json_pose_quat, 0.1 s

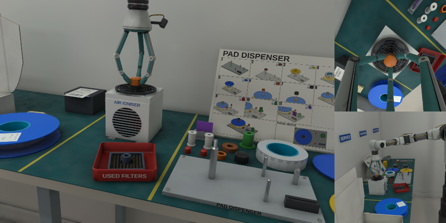R 647 -83 172, 0 0 -100, -99 -11 0, 31, tips 0 -21 199, 19 11 199, -19 12 198. Base. Camera -165 -382 362, 92 22 -32, 25 -97 6
{"arm": {"position": [0.647, -0.083, 0.172], "rotation": [0.002, -0.747, 0.665, -0.001], "gripper": 0.031, "thumb": [0.000, -0.021, 0.199], "index": [0.019, 0.011, 0.199], "middle": [-0.019, 0.012, 0.198]}, "base": [0.000, 0.000, 0.000]}

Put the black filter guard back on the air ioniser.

{"arm": {"position": [0.647, -0.084, 0.170], "rotation": [0.001, -0.495, 0.869, -0.001], "gripper": 0.016, "thumb": [0.000, -0.010, 0.196], "index": [0.002, 0.003, 0.194], "middle": [-0.002, 0.001, 0.193]}}
